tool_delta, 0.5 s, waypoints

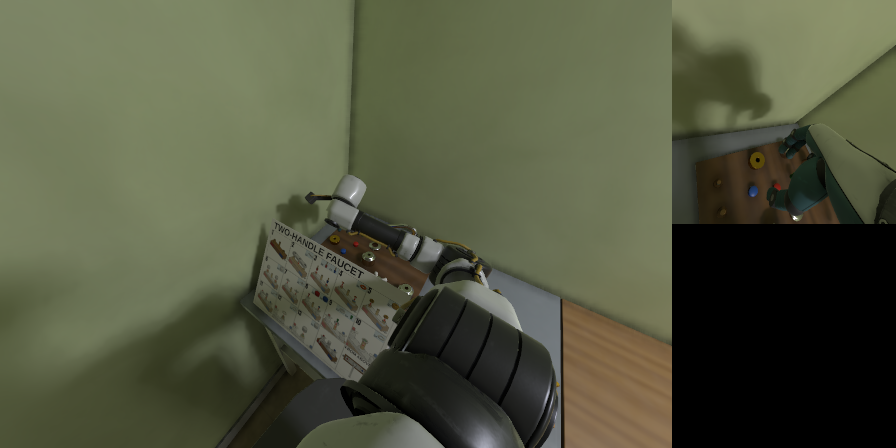R 7 525 587, -1 100 0, -11 0 99, 51, tips 15 14 124, 24 80 125, 6 80 125, -10 40 66, -22 40 59. Base. Head -48 42. Camera 689, 0 67 74, 100 0 0

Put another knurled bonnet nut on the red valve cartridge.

R503494495499499500501t501501500i500500500m500500500r500500500l500500500 B510488533 E501500
